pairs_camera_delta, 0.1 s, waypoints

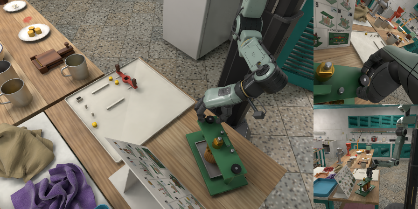R 203 52 815, 0 61 80, -96 -21 16, 39, tips 20 27 149, 31 85 150, 8 85 150, -13 48 79. Base. Camera 823, 0 -61 -79

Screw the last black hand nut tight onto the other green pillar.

position x=+0 y=+1 z=+0 rotation rx=-0.3 ry=-5.5 rz=-7.7 grip=+1 thumb thumb_x=+0 thumb_y=+1 thumb_z=+0 index index_x=+0 index_y=+0 index_z=+0 middle middle_x=+0 middle_y=+1 middle_z=+0 ring ring_x=+0 ring_y=+1 ring_z=+0 | base forward=+0 left=+0 turn_left=+0.0
